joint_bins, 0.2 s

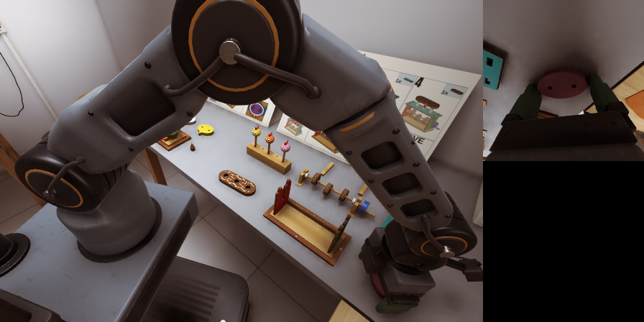R joints 83 47 91 0 42 -7, 122 -503 762, 0 0 -100, -97 -24 0, 84. Torso joints 426. Base. Camera -122 -317 1227, 71 23 -67, 29 -96 -2

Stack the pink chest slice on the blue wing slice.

128 128 128 128 128 128 179 128 128 128 128
